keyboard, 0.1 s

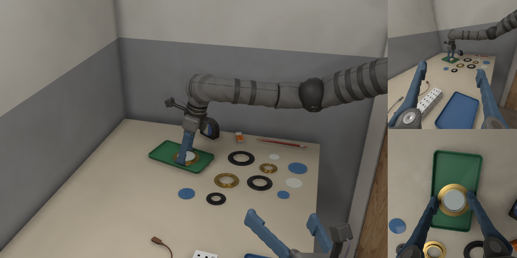R -40 748 1173, -23 97 7, 26 0 96, 72. L 162 546 612, -27 7 96, 92 29 24, 124. Camera 773, -1 49 87, 100 1 0

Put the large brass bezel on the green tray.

R> d1 r12 s1
